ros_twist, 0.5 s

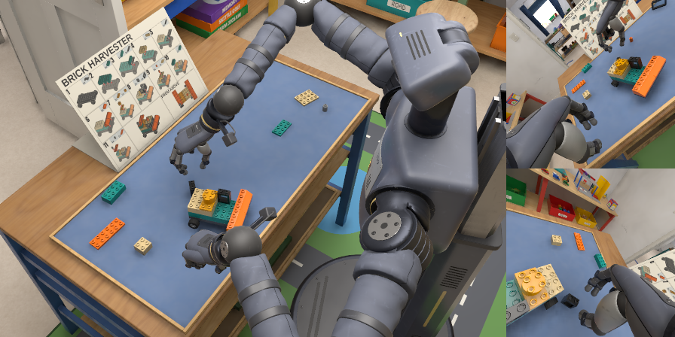R 564 -29 849, 0 0 -100, 88 47 0, 32, tips 15 24 124, 24 71 125, 6 70 125, -10 40 66, -22 39 60. L 424 248 881, -1 0 -100, -90 43 0, 23, tips 15 -28 125, 23 -66 125, 6 -66 125, -10 -41 66, -21 -40 59. Base. Camera 191 772 1859, 17 -63 -76, -97 -25 0

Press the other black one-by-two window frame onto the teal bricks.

right_twist: {linear: {x: 0.007, y: 0.024, z: -0.048}, angular: {x: 0.00, y: 0.00, z: 0.00}}
right_gripper: {position: 0.034}
right_thumb: {thumb_x: 0.000, thumb_y: 0.000, thumb_z: 0.000}
right_index: {index_x: 0.000, index_y: 0.000, index_z: 0.000}
right_middle: {middle_x: 0.000, middle_y: 0.000, middle_z: 0.000}
right_ring: {ring_x: 0.000, ring_y: 0.000, ring_z: 0.000}
right_little: {little_x: 0.000, little_y: 0.000, little_z: 0.000}
left_twist: {linear: {x: 0.000, y: 0.000, z: 0.000}, angular: {x: 0.00, y: 0.00, z: 0.00}}
left_gripper: {position: 0.023}
left_thumb: {thumb_x: 0.000, thumb_y: 0.000, thumb_z: 0.000}
left_index: {index_x: 0.000, index_y: 0.000, index_z: 0.000}
left_middle: {middle_x: 0.000, middle_y: 0.000, middle_z: 0.000}
left_ring: {ring_x: 0.000, ring_y: 0.000, ring_z: 0.000}
left_little: {little_x: 0.000, little_y: 0.000, little_z: 0.000}
cmd_vel: {linear: {x: 0.000, y: 0.000}, angular: {z: 0.000}}
